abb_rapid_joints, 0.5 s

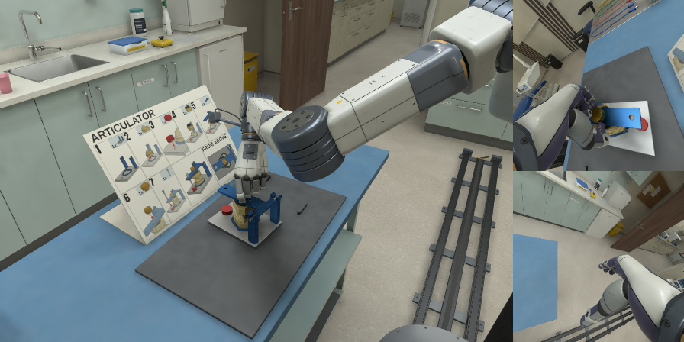R joints 106 15 -74 86 -111 99 -113, 582 2 538, 0 0 -100, 100 0 0, 96, tips 15 -12 123, 21 106 124, 4 106 125, -13 107 122, -28 104 102. L joints 10 63 -22 90 50 -115 158, 347 551 104, 0 0 -100, 87 -50 0, 19, tips 16 -23 106, 17 -70 108, 6 -43 74, -10 -40 66, -21 -39 60. Torso joints 876. Base. Camera -317 792 630, 78 -32 -54, -38 -92 0
T_ROB_R: MoveAbsJ [106.0,15.4,-73.7,86.5,-111.0,98.6,-113.5], vmax, fine, tool0;
T_ROB_R: g_MoveTo 96.0;
T_ROB_R: Set_thumb [14.9,-12.0,123.1];
T_ROB_R: Set_index [21.1,105.6,124.2];
T_ROB_R: Set_middle [3.9,106.3,125.3];
T_ROB_R: Set_ring [-12.5,106.7,121.6];
T_ROB_R: Set_little [-28.1,104.4,102.2];
T_ROB_L: MoveAbsJ [10.2,62.6,-21.8,90.0,49.8,-115.3,158.3], vmax, fine, tool0;
T_ROB_L: g_MoveTo 18.8;
T_ROB_L: Set_thumb [16.3,-23.1,106.3];
T_ROB_L: Set_index [16.8,-70.4,107.9];
T_ROB_L: Set_middle [6.1,-43.3,74.4];
T_ROB_L: Set_ring [-10.2,-40.0,66.1];
T_ROB_L: Set_little [-21.2,-39.4,59.5];
Set_torso [876.1];
Set_base [0.0,0.0,0.0];

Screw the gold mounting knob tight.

T_ROB_L: MoveAbsJ [8.4,65.0,-23.5,93.9,47.5,-111.9,153.0], vmax, fine, tool0;
T_ROB_L: g_MoveTo 11.6;
T_ROB_L: Set_thumb [17.3,-28.0,106.3];
T_ROB_L: Set_index [17.6,-62.6,106.2];
T_ROB_L: Set_middle [6.1,-43.3,73.4];
T_ROB_L: Set_ring [-10.3,-40.0,65.5];
T_ROB_L: Set_little [-21.2,-39.5,58.5];
